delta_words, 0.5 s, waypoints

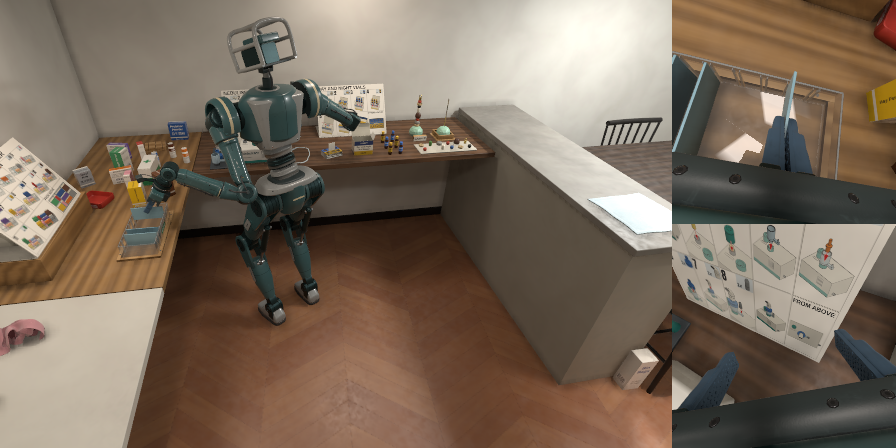R -259 789 2206, -47 76 44, 68 -1 74, 110. L -761 898 1353, -59 80 -9, -17 -2 99, 2. Base. Camera 1776, 0 58 81, 100 -1 0

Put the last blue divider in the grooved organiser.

R right 0 L right 1 down 31 near 1 tipnear 1 close 2 B500500500
